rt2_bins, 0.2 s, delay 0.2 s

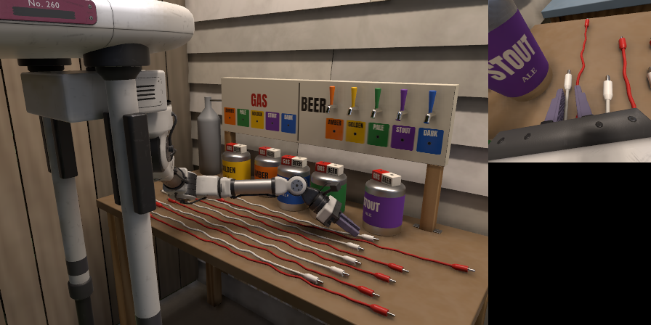R 784 -265 26, 30 -77 -57, -93 -37 0, 20. Base. Camera -216 -724 539, 71 65 -27, 67 -74 -1

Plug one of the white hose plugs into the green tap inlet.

0 134 122 126 128 128 117 208 128 128 128
